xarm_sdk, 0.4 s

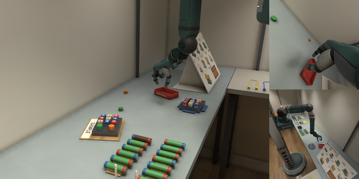R 507 -243 87, 4 -24 -97, 97 -24 10, 20, tips 15 22 124, 15 71 125, 6 44 74. Base. Camera 163 833 426, 39 -87 -31, -91 -41 1
arm.set_servo_cartesian([506.8, -243.2, 86.6, 174.3, 12.9, 74.6])
arm.set_gripper_position(179)
arm.move_thumb(15.5, 22.3, 124.3)
arm.move_index(15.4, 71.3, 125.3)
arm.move_middle(6.5, 43.8, 73.9)
base.move(0.0, 0.0, 0.0)

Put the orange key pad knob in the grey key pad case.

arm.set_servo_cartesian([622.8, -256.2, 84.1, 177.5, 15.0, 82.7])
arm.set_gripper_position(174)
arm.move_thumb(15.4, 22.2, 124.1)
arm.move_index(15.3, 70.9, 125.3)
arm.move_middle(6.5, 43.7, 73.9)
